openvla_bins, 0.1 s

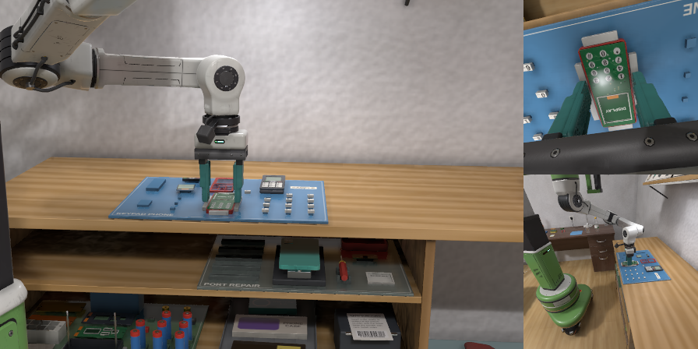R -76 38 1273, -1 97 24, -100 -2 7, 50. Base. Camera 366, 1 -97 -23

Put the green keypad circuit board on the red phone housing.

128 128 128 128 128 128 61 128 128 128
